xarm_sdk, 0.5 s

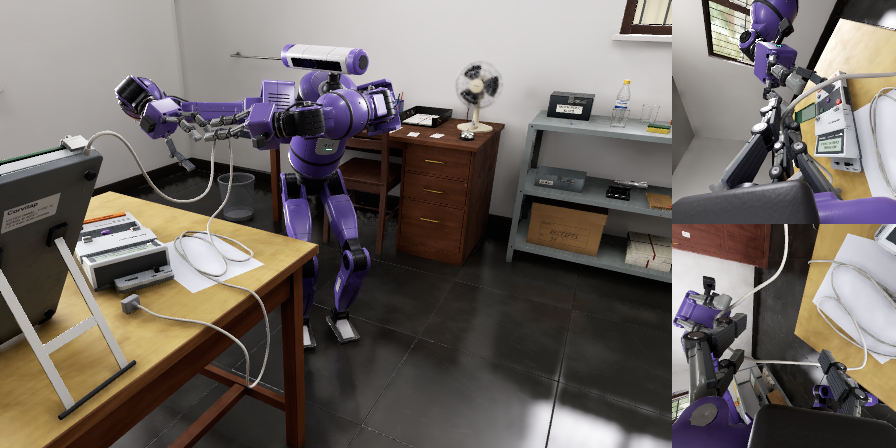R 500 -474 1033, 56 61 -56, -43 -36 -83, 108. L 570 -424 1098, -47 -87 -15, -35 34 -87, 0. Camera 1815 -474 1376, -88 26 -40, 28 96 1
right.set_servo_cartesian([500.5, -474.4, 1033.0, -124.2, 3.7, -44.7])
right.set_gripper_position(720)
left.set_servo_cartesian([569.7, -424.0, 1098.2, -100.0, -27.7, 156.3])
left.set_gripper_position(3)

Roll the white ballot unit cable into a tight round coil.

right.set_servo_cartesian([504.4, -468.8, 1021.4, -123.1, 4.0, -45.7])
left.set_servo_cartesian([568.3, -421.9, 1101.2, -100.7, -26.7, 156.0])
left.set_gripper_position(0)
